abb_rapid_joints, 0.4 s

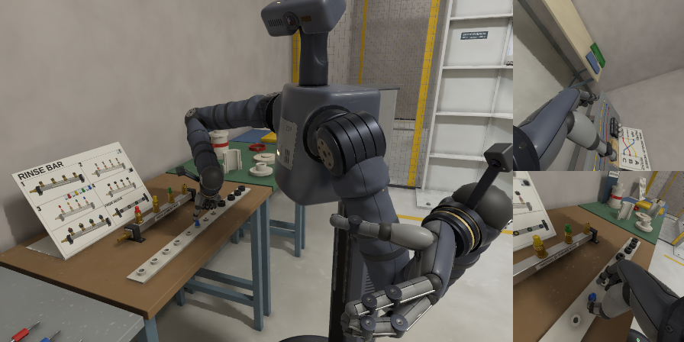R joints 80 46 -121 132 -125 111 33, 347 -294 61, 37 -13 -92, -34 -94 0, 23, tips 15 20 125, 15 73 126, 6 44 74, -10 40 66, -21 39 60. L joints -16 10 104 143 88 -85 84, 221 495 362, 95 -30 5, -29 -90 33, 96, tips 15 12 123, 21 -106 124, 4 -106 125, -13 -107 122, -28 -104 102. Torso joints 734. Base. Camera 385 766 575, -22 -92 -33, -97 25 -3
T_ROB_R: MoveAbsJ [79.8,45.6,-121.3,132.3,-124.9,110.6,33.0], vmax, fine, tool0;
T_ROB_R: g_MoveTo 23.0;
T_ROB_R: Set_thumb [15.2,20.2,124.8];
T_ROB_R: Set_index [15.5,73.0,125.8];
T_ROB_R: Set_middle [6.5,43.5,73.8];
T_ROB_R: Set_ring [-9.7,40.3,66.1];
T_ROB_R: Set_little [-21.3,38.8,59.6];
T_ROB_L: MoveAbsJ [-15.9,9.6,103.6,142.9,87.9,-84.9,84.4], vmax, fine, tool0;
T_ROB_L: g_MoveTo 96.0;
T_ROB_L: Set_thumb [15.0,12.0,123.1];
T_ROB_L: Set_index [21.1,-105.6,124.2];
T_ROB_L: Set_middle [4.0,-106.2,125.3];
T_ROB_L: Set_ring [-12.6,-106.9,121.5];
T_ROB_L: Set_little [-28.2,-104.4,102.2];
Set_torso [734.2];
Set_base [0.0,0.0,0.0];

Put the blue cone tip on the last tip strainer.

T_ROB_R: MoveAbsJ [78.0,44.0,-123.7,129.3,-127.1,108.0,33.9], vmax, fine, tool0;
T_ROB_R: g_MoveTo 8.1;
T_ROB_R: Set_thumb [15.3,30.0,124.8];
T_ROB_R: Set_index [15.5,61.2,125.9];
T_ROB_R: Set_middle [6.4,43.9,73.7];
T_ROB_R: Set_ring [-9.7,40.4,65.6];
T_ROB_R: Set_little [-20.7,39.3,59.8];
T_ROB_L: MoveAbsJ [-15.9,9.8,103.7,142.9,88.0,-84.9,84.5], vmax, fine, tool0;
Set_torso [733.4];
